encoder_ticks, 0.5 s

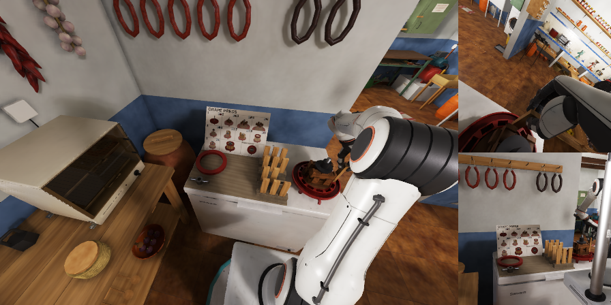R joints 17 23 97 -64 67 80, 608 -299 1037, -1 -3 -100, -1 -100 3, 9, tips 21 50 176, 34 80 178, 9 81 178, -15 61 79, -31 60 72. Torso joints 569. Base. Head 12 46. Camera 21 172 1637, 68 14 -72, 20 -98 0
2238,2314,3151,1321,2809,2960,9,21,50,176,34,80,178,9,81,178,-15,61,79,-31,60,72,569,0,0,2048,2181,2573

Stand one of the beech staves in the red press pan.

2238,2324,3158,1317,2794,2980,0,23,65,171,32,72,175,8,73,174,-15,61,79,-30,59,73,569,0,0,2048,2181,2573
